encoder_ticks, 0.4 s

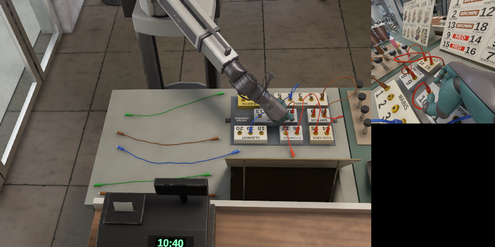R joints -42 72 114 44 -40 4, 462 556 61, -47 53 -71, 84 51 -18, 11, tips 17 26 104, 17 70 105, 7 34 83, -9 33 81, -19 34 75. Torso joints 696. Base. Camera 1724 432 1484, -63 -15 -76, -13 99 -9
1566,2873,114,2550,1588,2092,11,17,26,104,17,70,105,7,34,83,-9,33,81,-19,34,75,696,0,0,2048

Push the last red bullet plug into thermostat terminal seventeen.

1576,2932,87,2543,1583,1993,12,17,25,104,17,70,105,6,36,87,-9,31,79,-18,32,72,696,0,0,2048
